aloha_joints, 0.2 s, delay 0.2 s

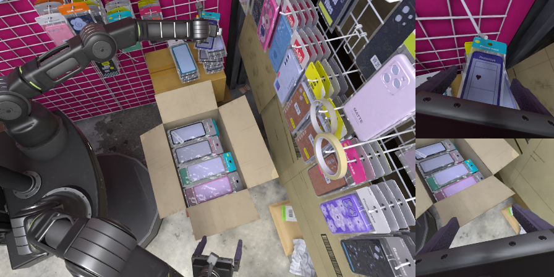R joints 11 35 -51 109 70 59 13, 454 -433 762, 49 40 -78, 82 -52 25, 110. L joints 4 73 0 38 112 -53 82, 795 371 788, 40 56 -73, 81 -58 0, 110. Torso joints 480. Camera 417 -408 1722, 16 32 -94, 90 -44 0
[0.065, 1.281, -0.005, 0.663, 1.953, -0.929, 1.437, 1.00, 0.193, 0.612, -0.883, 1.899, 1.225, 1.022, 0.223, 1.00, 0.480]

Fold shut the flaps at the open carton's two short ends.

[-0.031, 0.955, -0.057, 1.146, 1.932, -0.849, 1.549, 1.00, 0.193, 0.611, -0.883, 1.899, 1.224, 1.022, 0.223, 1.00, 0.480]
